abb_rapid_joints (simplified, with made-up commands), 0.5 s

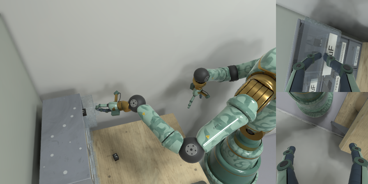R joints 47 0 -67 104 -134 116 173, 279 86 98, -3 0 -100, 0 100 0, 83, tips 0 -50 96, 0 49 97. L joints 14 61 4 93 13 -51 68, 463 527 230, 73 57 -37, -9 -46 -89, 0, tips 0 5 96, 0 -5 97. Torso joints 371. Camera -62 791 893, 52 -48 -71, -68 -74 0
T_ROB_R: MoveAbsJ [47.1,0.5,-66.9,103.8,-134.4,115.5,172.9], v10, fine, tool0;
T_ROB_R: g_MoveTo 83.2;
T_ROB_R: Set_thumb [0.0,-49.5,96.4];
T_ROB_R: Set_index [0.0,49.0,96.9];
T_ROB_L: MoveAbsJ [13.6,60.6,3.9,92.7,13.2,-51.5,68.1], v10, fine, tool0;
T_ROB_L: g_MoveTo 0.0;
T_ROB_L: Set_thumb [0.0,4.9,96.0];
T_ROB_L: Set_index [0.0,-5.0,96.6];
Set_torso [371.2];

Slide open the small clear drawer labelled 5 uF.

T_ROB_R: MoveAbsJ [47.1,0.4,-67.0,103.7,-134.4,115.5,172.9], v10, fine, tool0;
T_ROB_L: MoveAbsJ [3.3,58.2,9.9,109.5,8.3,-62.2,73.6], v150, fine, tool0;
T_ROB_L: Set_thumb [0.0,-16.0,82.0];
T_ROB_L: Set_index [0.0,24.2,73.6];
